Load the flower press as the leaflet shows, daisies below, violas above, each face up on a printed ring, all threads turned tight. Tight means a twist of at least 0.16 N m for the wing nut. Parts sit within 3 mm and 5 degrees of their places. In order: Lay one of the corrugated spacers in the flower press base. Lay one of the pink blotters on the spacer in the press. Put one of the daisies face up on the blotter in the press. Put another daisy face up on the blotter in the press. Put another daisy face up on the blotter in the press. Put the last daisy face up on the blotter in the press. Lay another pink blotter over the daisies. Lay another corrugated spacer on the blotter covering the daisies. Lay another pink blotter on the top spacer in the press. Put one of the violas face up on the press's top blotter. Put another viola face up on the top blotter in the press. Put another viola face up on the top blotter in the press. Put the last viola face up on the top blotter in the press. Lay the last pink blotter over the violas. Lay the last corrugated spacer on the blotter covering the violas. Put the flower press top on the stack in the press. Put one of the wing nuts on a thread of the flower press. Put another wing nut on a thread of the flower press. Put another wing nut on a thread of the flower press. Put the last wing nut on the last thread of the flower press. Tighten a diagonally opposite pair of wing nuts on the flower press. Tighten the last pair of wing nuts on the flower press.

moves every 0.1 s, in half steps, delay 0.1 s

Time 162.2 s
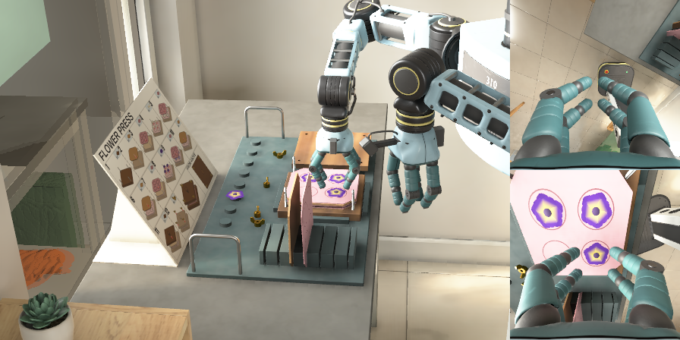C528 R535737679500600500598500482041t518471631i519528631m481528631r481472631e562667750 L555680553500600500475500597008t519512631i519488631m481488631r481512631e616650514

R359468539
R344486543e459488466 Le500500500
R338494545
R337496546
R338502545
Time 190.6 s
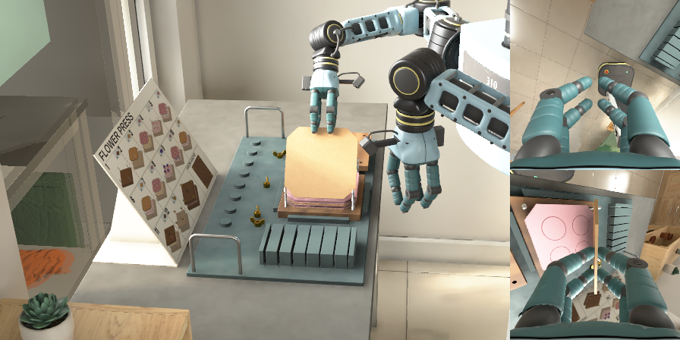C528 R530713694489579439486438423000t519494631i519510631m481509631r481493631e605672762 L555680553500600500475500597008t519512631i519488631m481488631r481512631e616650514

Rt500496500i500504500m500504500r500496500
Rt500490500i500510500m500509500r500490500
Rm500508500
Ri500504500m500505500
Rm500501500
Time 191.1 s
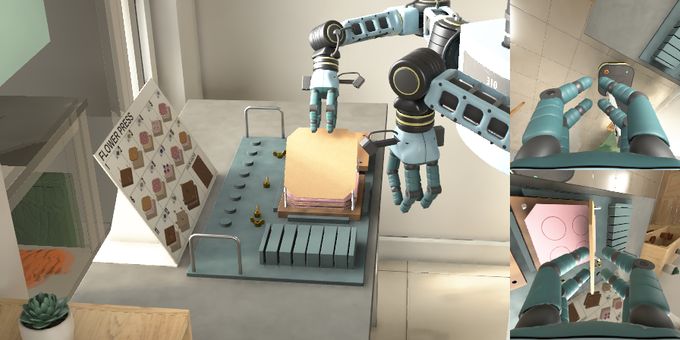C528 R530713694489579439486438423019t519484631i519518631m481517631r481484631e605672762 L555680553500600500475500597008t519512631i519488631m481488631r481512631e616650514

R503508508r500499500
R506522521
R508538534
R510550543
R511556544
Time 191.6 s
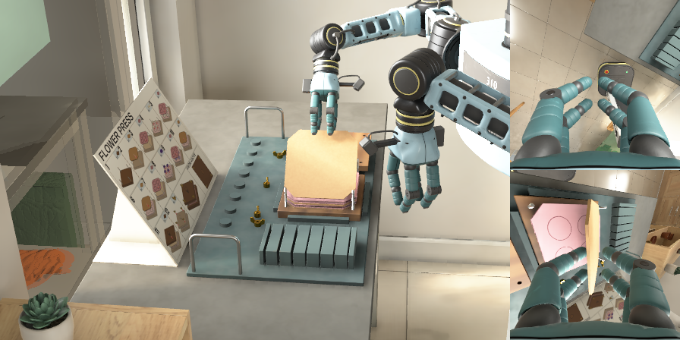C528 R531717698489579439486438423019t519482631i519518631m481518631r481482631e606672762 L555680553500600500475500597008t519512631i519488631m481488631r481512631e616650514

R510560543e520508497
R511564537
R508566534
R508568527
R505570524
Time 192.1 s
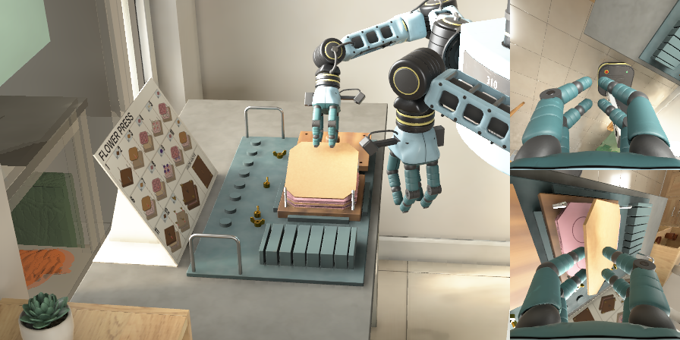C528 R532729705489578439486438423019t519482631i519518631m481518631r481482631e610673761 L555680553500600500475500597008t519512631i519488631m481488631r481512631e616650514

R508562524
R507546530e504506499
R508530527
R506520515
R503514500
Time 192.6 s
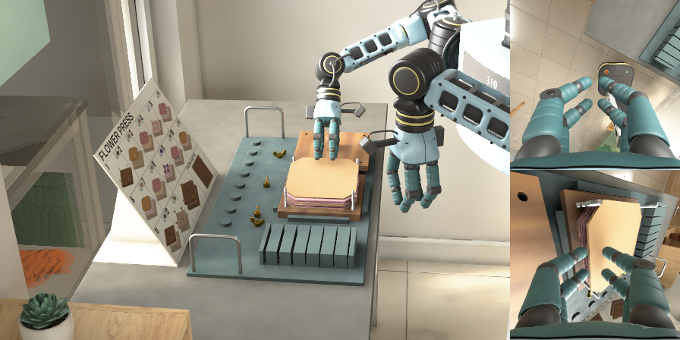C528 R533739710489579439486438423019t519482631i519518631m481518631r481482631e610673761 L555680554500600500475500597008t519512631i519488631m481488631r481512631e616650514

R501508492
R499502488
R498500487
R499498488
hold
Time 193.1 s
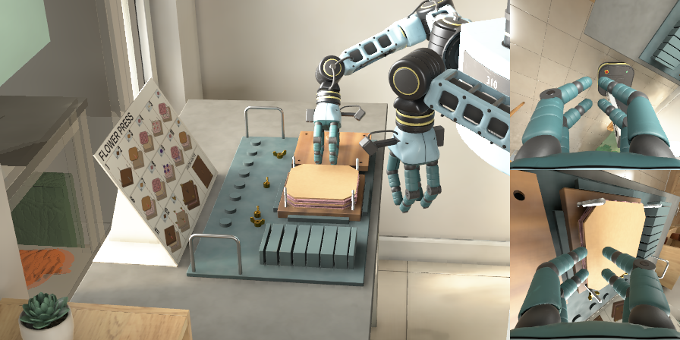C528 R533741709489579439485438423019t519482631i519518631m481518631r481482631e609673762 L555680553500600500475500597008t519512631i519488631m481488631r481512631e616650514

hold
hold
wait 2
R504472505
R505446514501496502500t500494500i500506500m500506500r500494500
R508430527510478507500t500492500i500508500m500509500r500492500
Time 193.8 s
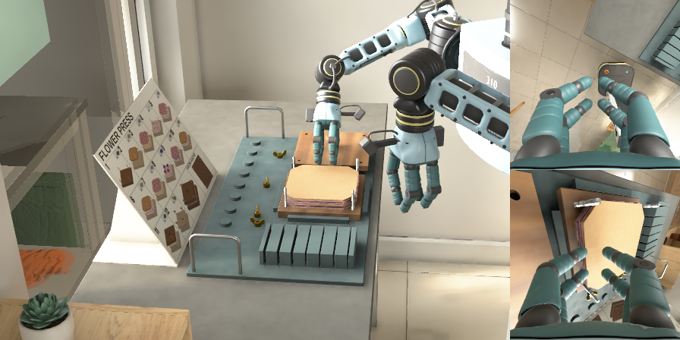C528 R533739709489579439486438423020t519482631i519518631m481518631r481482631e609673762 L555680554500600500475500597008t519512631i519488631m481488631r481512631e616650514

R511432537517456512500m500508500e500500500
R511450542526436518500e484500502
R510468543530426520500r500498500
R510480543531422521500
R510486540531420521500
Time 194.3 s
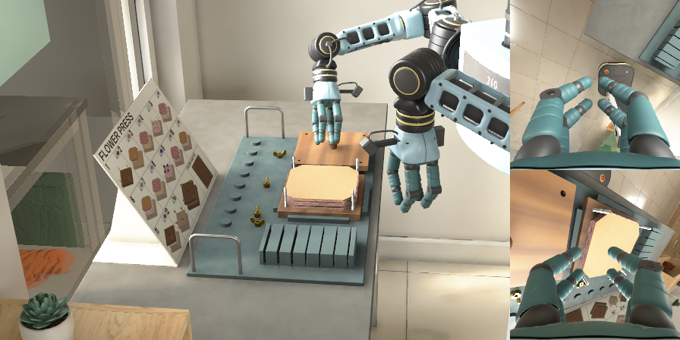C528 R534729716499586449518450415035t519474631i519526631m481526631r481475631e610673762 L555680554500600500475500597008t519512631i519488631m481488631r481512631e616650514

R510488540533420520500
R513490540533418520500e481496502
R513490540533418520500
R511490542534420522500
R513492540534420522500
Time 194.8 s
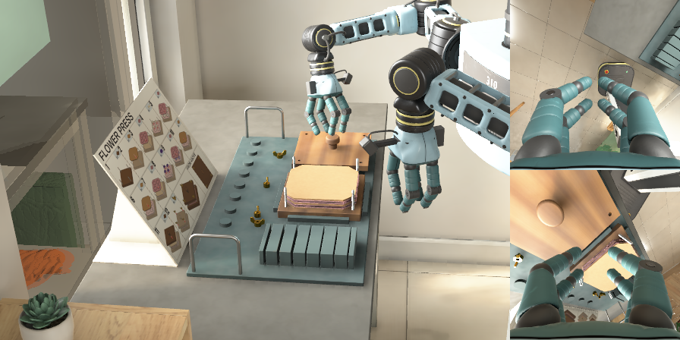C528 R537727725508595470566473430035t519474631i519526631m481526631r481474631e606671762 L555680554500600500475500597008t519512631i519488631m481488631r481512631e616650514

R514492542534420522500
R515494549533420520500e527500499
R515500556530424520500
R518510564524442515500
R518520564514464509500
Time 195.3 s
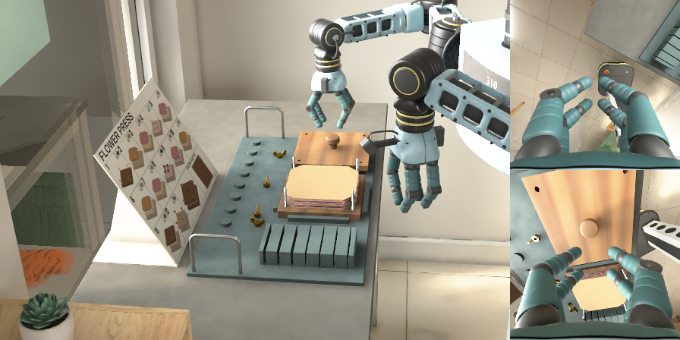C528 R539726734503600495596496471035t519474631i519526631m481526631r481474631e609670762 L555680553500600500475500597008t519512631i519488631m481488631r481512631e616650514

R513518550
R507512530504494502500
hold
hold
hold
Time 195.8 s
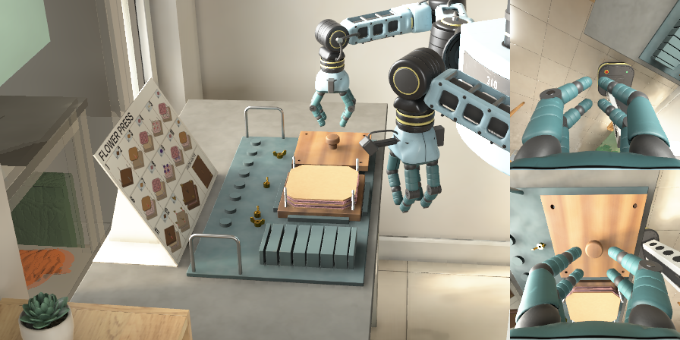C528 R540729742500600500598500482035t519474631i519526631m481526631r481474631e614670761 L555680554500600500475500597008t519512631i519488631m481488631r481512631e616650514

hold
hold
R502524499
R500550500e493506500
R500572500
R498576501
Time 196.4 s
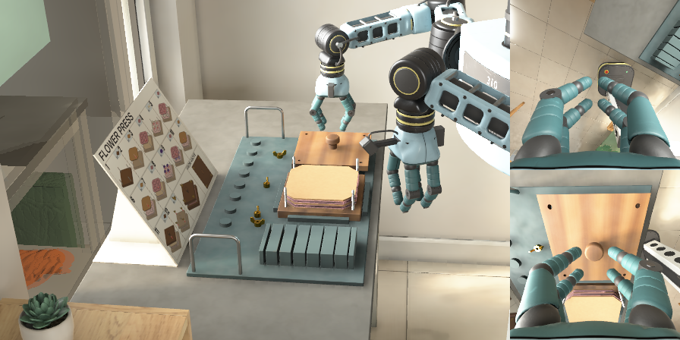C528 R540733742500600500598500482035t519474631i519526631m481526631r481474631e614670761 L555680553500600500475500597008t519512631i519488631m481488631r481512631e616650514

R501560502
R503538500
R503518500
hold
hold
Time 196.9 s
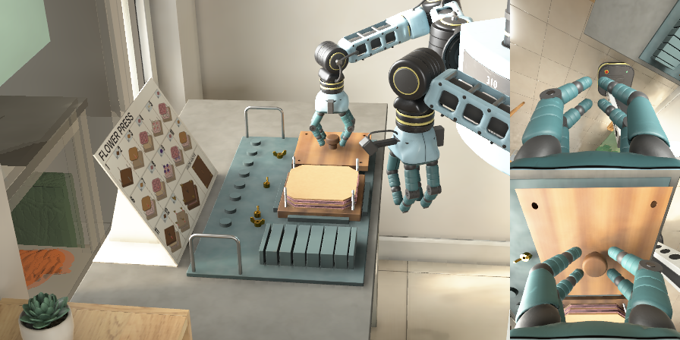C528 R540743742500600500598500482035t519474631i519526631m481526631r481474631e612670761 L555680554500600500475500597008t519512631i519488631m481488631r481512631e616650514

Rt500506500i500495500m500495500r500505500
hold
Rt500506500i500495500m500495500r500505500
Rt500506500i500495500m500495500r500505500
Rt500506500i500495500m500495500r500505500
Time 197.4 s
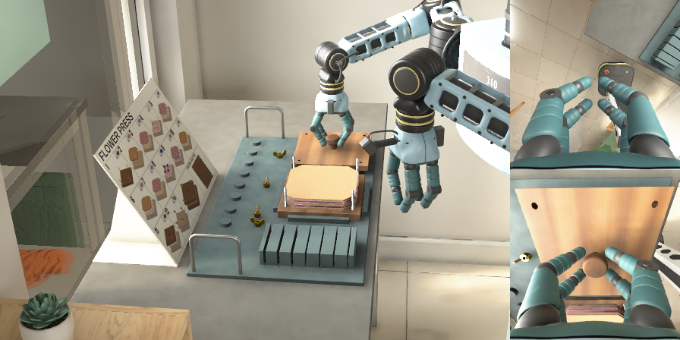C528 R540743742500600500598500482024t519480631i519521631m481522631r481479631e612670761 L555680554500600500475500597008t519512631i519488631m481488631r481512631e616650514

Rt500506500i500495500m500495500r500505500
Rt500506500i500495500m500495500r500505500
Rt500501500i500495500m500499500r500502500
Ri500495500r500499500
Rt500505498i500495498m500493498r500506498
Rt500512495i500487494m500483494r500516494
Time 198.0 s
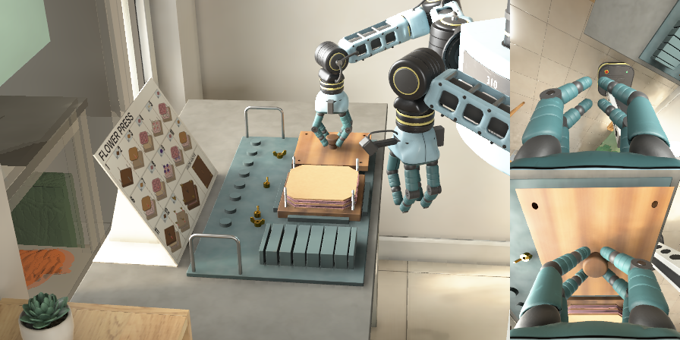C528 R540743742500600500598500482012t519486632i519515632m481518632r481483631e612670761 L555680554500600500475500597008t519512631i519488631m481488631r481512631e616650514

Rt500514494i500483492m500480492r500521492
Rr500519492
Ri500486493m500481491
Rt499509496i500486493m500480491r500519491
Ri500485493
Rm500480491r500520491
Rt499509496i500485493m500479491
Ri500484492m500479490r500521490
R502492499t499510496m500478490
R502464499t499510495i500483491r500522489
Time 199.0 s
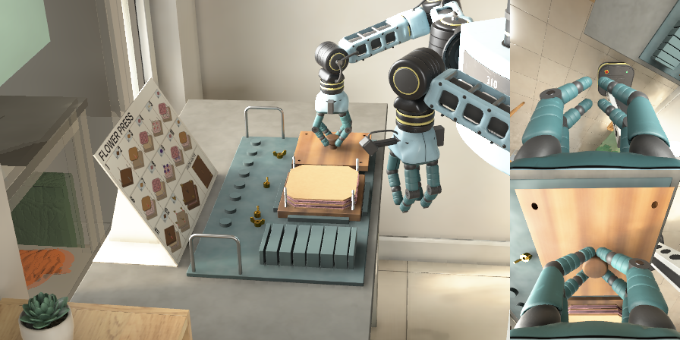C528 R540743743500600500598500482000t520493629i519510629m481516631r481485631e612670761 L555680554500600500475500597008t519512631i519488631m481488631r481512631e616650514

R501428494t499510495i500482491m500476489r500523489
R497392477i500481489m500475487r500525487e504506499
R493376448t499509495
R483402402
R474440359i500482490
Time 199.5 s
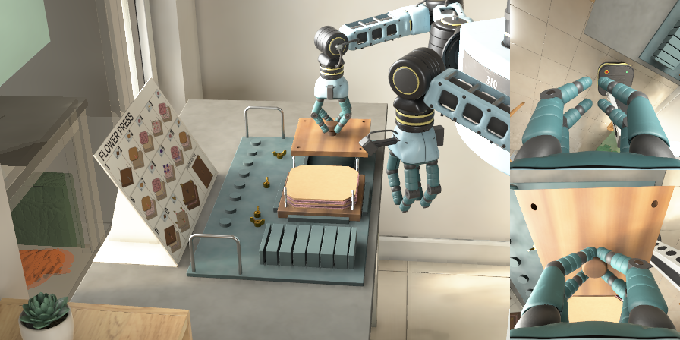C528 R539730740500600500598500482000t520496628i519508629m481515631r481485631e613671761 L555680554500600500475500597008t519512631i519488631m481488631r481512631e616650514

R468476329
R465492315
R467498311
R471500319
R478510351
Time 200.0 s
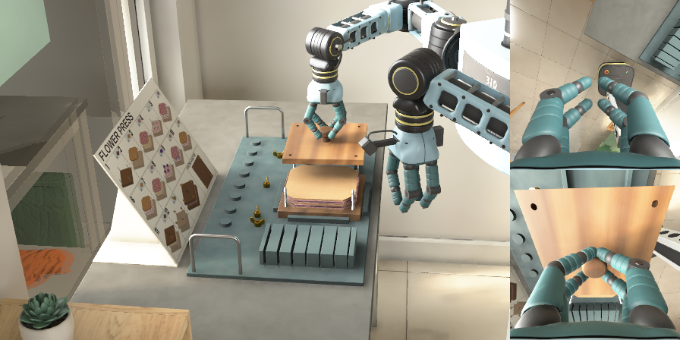C528 R533723710500600501598500482000t520496628i519508629m481515631r481485631e589667761 L555680554500600500475500597008t519512631i519488631m481488631r481512631e616650514

R485518391
R492518436
hold
R500504487
R502500496
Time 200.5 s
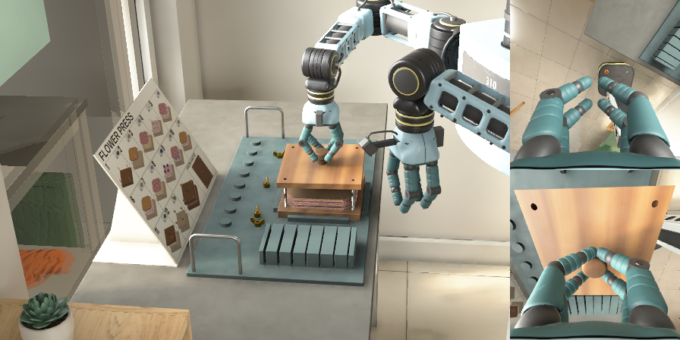C528 R529726689500600501598500482000t520496628i519508629m481515631r481485631e569665754 L555680553500600500475500597008t519512631i519488631m481488631r481512631e616650514

hold
hold
hold
R503498500498500501500
R505502504497502502500
R505506504
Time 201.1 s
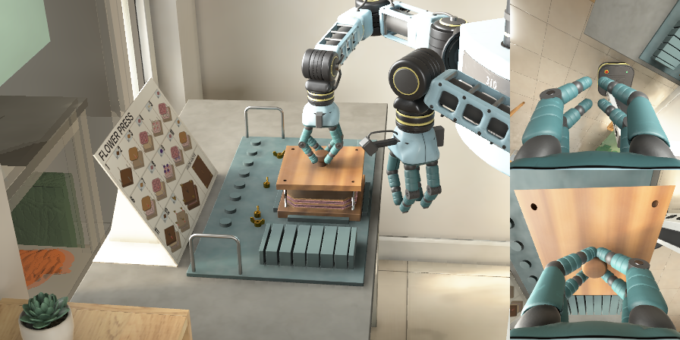C528 R529727689500600500598500482000t520496628i519508629m481515631r481485631e568665754 L555680553500600500475500597008t519512631i519488631m481488631r481512631e616650514

R505510504
R501512502
R501512502
R500512500
R503512500
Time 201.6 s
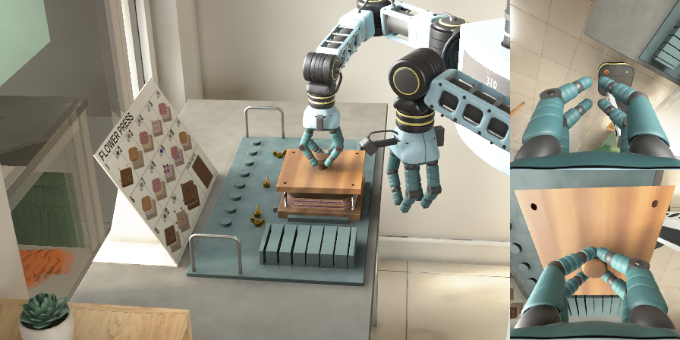C528 R529729689499600499598500481000t520496628i519508629m481515631r481485631e570666755 L555680553500600500475500597008t519512631i519488631m481488631r481512631e616650514

R504512499
R504512499
R503512500
R502512499501500502500
R502512499
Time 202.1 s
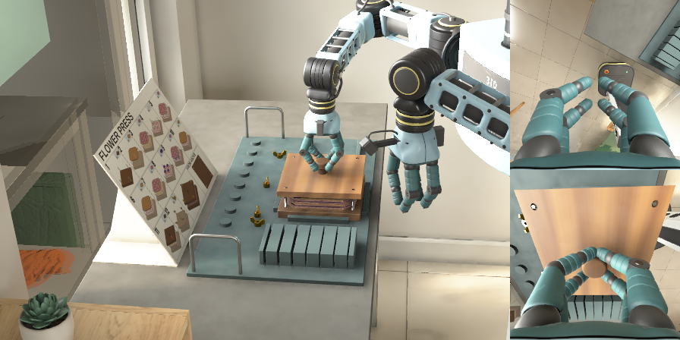C528 R529732689499600499598500481000t520496628i519508629m481515631r481485631e569666754 L555680553500600500475500597008t519512631i519488631m481488631r481512631e616650514

R502512499
R503510500
hold
hold
hold
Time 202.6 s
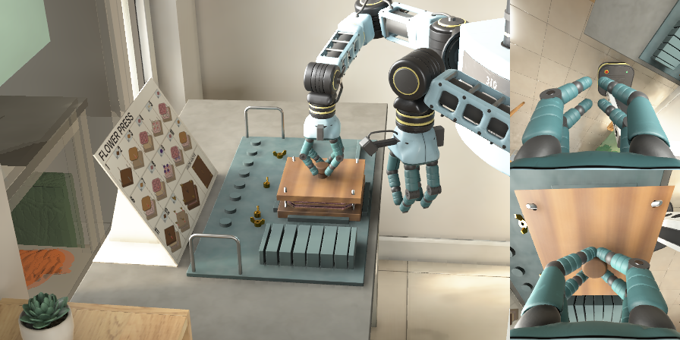C528 R529735689499600499598501481000t520496628i519508629m481515631r481485631e569667754 L555680553500600500475500597008t519512631i519488631m481488631r481512631e616650514

R503500500t499508496m500476488r500525488
Rt499501499i500490495m500483492r500517492
Rt499488502i500505500m500499498r500502498
Rt499479503i500516502m500510500r500491500
Rt499478503i500519502m500512500r500490500
Rt499482502i500518502m500512501r500489500
Rt499494501i500508501m500506501r500494500
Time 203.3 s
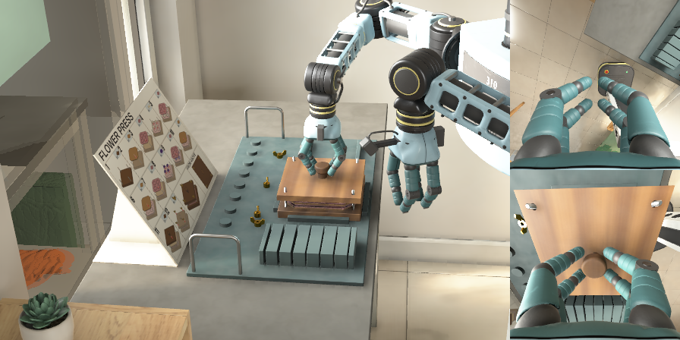C528 R529735689499600499598501481030t519476631i519522630m481523631r481477631e569667754 L555680553500600500475500597008t519512631i519488631m481488631r481512631e616650514

Rt499500500i500502500m500502500r500498500
Rt500503500i500499500m500499500r500501500
Rm500499500
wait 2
R500472500
R495448504499500498500t500506500i500495500m500494500r500505500
